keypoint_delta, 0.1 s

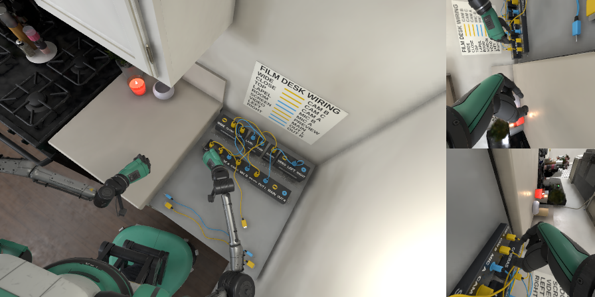R 54 931 328, 40 67 62, -84 -1 55, 16, tips 15 25 124, 15 69 125, 7 43 74, -10 40 67, -21 39 60. L -262 894 273, -25 67 70, -94 0 -33, 10, tips 15 -29 124, 15 -64 126, 6 -44 74, -10 -40 66, -21 -39 59. Base. Camera 1028, 8 93 36, 100 -8 0

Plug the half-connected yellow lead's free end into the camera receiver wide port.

R497495498497501503505501498t500500500i500500500m500500500r500500500l500500500 L500500500505500502496500499i500500500m500500500r500499499l500500500 B500500500
